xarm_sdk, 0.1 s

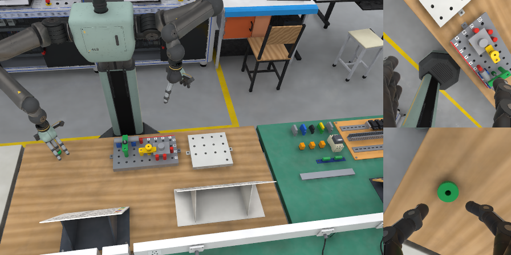R 460 -316 72, 0 0 -100, 77 64 0, 52, tips 0 -36 145, 23 102 129, 0 34 146, -23 102 129. L 405 329 353, 0 0 -100, 72 -69 0, 126, tips 0 76 145, 23 -74 147, 0 -74 147, -23 -74 147. Base. Camera 1481 222 1379, -63 11 -77, 13 99 4
right.set_servo_cartesian([459.9, -316.0, 72.1, 179.9, 0.1, 130.0])
right.set_gripper_position(348)
right.move_thumb(0.0, -35.6, 145.2)
right.move_index(23.0, 102.4, 129.0)
right.move_middle(0.0, 33.8, 146.4)
right.move_ring(-23.0, 102.3, 129.4)
left.set_servo_cartesian([405.0, 329.2, 353.3, -179.9, 0.0, 46.4])
left.set_gripper_position(850)
left.move_thumb(0.0, 75.7, 144.9)
left.move_index(23.0, -74.1, 146.5)
left.move_middle(0.0, -74.1, 146.5)
left.move_ring(-23.0, -74.1, 146.5)
base.move(0.0, 0.0, 0.0)

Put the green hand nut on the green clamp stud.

right.set_servo_cartesian([460.0, -315.4, 67.3, 179.9, 0.1, 129.9])
right.set_gripper_position(352)
right.move_thumb(0.0, -36.0, 145.2)
right.move_index(23.0, 102.5, 128.9)
right.move_middle(0.0, 34.5, 147.1)
right.move_ring(-23.0, 102.1, 130.2)
left.set_servo_cartesian([404.9, 329.4, 353.3, -179.9, 0.0, 46.4])
base.move(0.0, 0.1, 0.0)
